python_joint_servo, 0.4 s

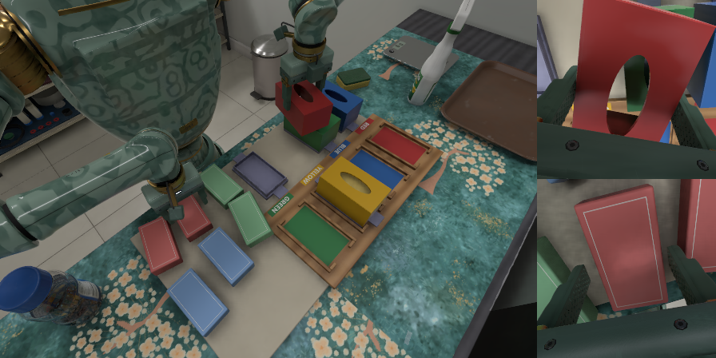R joints 88 44 -100 132 -140 99 69, 351 -152 52, 0 0 -100, -16 -99 0, 77. L joints 98 59 -85 134 128 -113 95, 374 224 163, -1 0 -100, 28 96 0, 82. Torso joints 265. Base. Camera 701 -209 609, -41 38 -83, 71 71 -2
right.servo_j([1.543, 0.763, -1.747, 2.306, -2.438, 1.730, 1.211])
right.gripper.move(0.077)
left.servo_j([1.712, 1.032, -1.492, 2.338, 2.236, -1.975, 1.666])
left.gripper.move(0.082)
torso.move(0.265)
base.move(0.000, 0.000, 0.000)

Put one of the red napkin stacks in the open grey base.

right.servo_j([1.507, 0.760, -1.766, 2.283, -2.473, 1.702, 1.215])
left.servo_j([1.712, 1.032, -1.492, 2.338, 2.237, -1.975, 1.666])
left.gripper.move(0.072)
